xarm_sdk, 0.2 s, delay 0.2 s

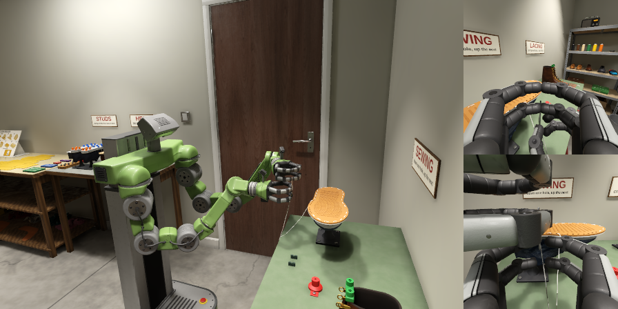R 669 43 1002, 100 2 0, 2 -100 1, 12, tips 18 -14 131, 18 14 131, -18 14 131, -18 -14 130. L 669 40 1075, 56 -83 0, -83 -56 1, 0, tips 18 6 130, 18 -6 130, -18 -6 131, -18 6 131. Base. Camera 890 -1037 1444, -40 89 -24, 92 40 -5
right.set_servo_cartesian([669.5, 42.5, 1001.7, 112.4, -89.7, 69.0])
right.set_gripper_position(78)
right.move_thumb(18.4, -13.9, 130.7)
right.move_index(18.4, 13.7, 130.5)
right.move_middle(-18.4, 13.8, 130.7)
right.move_ring(-18.4, -13.8, 130.4)
left.set_servo_cartesian([668.9, 40.4, 1075.1, 101.2, -89.7, 23.1])
left.set_gripper_position(0)
left.move_thumb(18.2, 5.9, 130.4)
left.move_index(18.4, -5.7, 130.3)
left.move_middle(-18.4, -6.2, 130.6)
left.move_ring(-18.4, 6.4, 130.6)
base.move(0.0, 0.0, 0.0)

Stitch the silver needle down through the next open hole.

right.set_servo_cartesian([642.1, 26.0, 991.7, 115.8, -89.7, 65.6])
right.set_gripper_position(75)
right.move_thumb(18.4, -13.8, 130.4)
right.move_index(18.4, 13.8, 130.5)
right.move_middle(-18.4, 13.6, 130.5)
right.move_ring(-18.4, -13.9, 130.4)
left.set_servo_cartesian([671.0, 41.4, 1075.8, 102.6, -89.7, 21.8])
left.move_thumb(18.2, 2.3, 128.3)
left.move_index(18.4, -0.2, 127.2)
left.move_middle(-18.4, -0.5, 127.4)
left.move_ring(-18.4, 1.0, 127.3)
